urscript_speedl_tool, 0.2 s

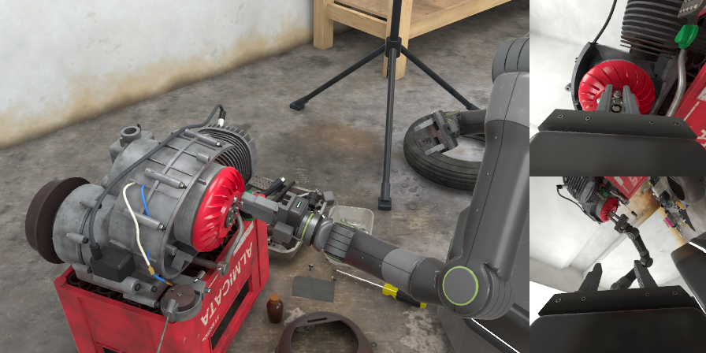R 391 802 1279, -63 -23 -74, 38 74 -56, 58. L -65 708 911, -90 -20 40, -12 97 21, 19. Camera 1117, -2 58 82, 100 4 0

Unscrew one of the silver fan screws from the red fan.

speedl(in_tool([0.000, 0.000, 0.000, 0.00, 0.00, 0.00]), a=5) # right
rq_move(120) # right
speedl(in_tool([-0.004, 0.015, 0.001, -0.01, 0.00, 2.00]), a=5) # left
rq_move(211) # left
